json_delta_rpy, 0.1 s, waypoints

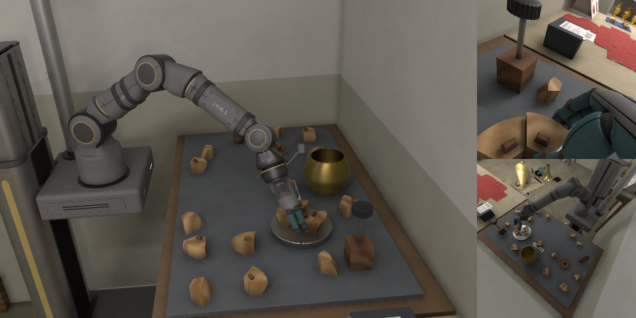R 584 -307 68, 39 12 -91, -3 -99 -14, 31, tips 12 16 104, 18 60 105, 3 59 105. Base. Camera 426 -1177 694, 2 89 -46, 100 -5 -5

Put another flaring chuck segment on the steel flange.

{"arm": {"position": {"x": -0.2, "y": 0.4, "z": -9.9}, "rotation": {"roll": 0.4, "pitch": 0.6, "yaw": 0.0}, "grip": 0.22, "thumb": {"thumb_x": 1.4, "thumb_y": 11.7, "thumb_z": -1.8}, "index": {"index_x": -0.4, "index_y": -8.5, "index_z": -1.9}, "middle": {"middle_x": 0.1, "middle_y": -3.3, "middle_z": -1.0}}, "base": {"forward": 0.6, "left": -0.2, "turn_left": 0.0}}
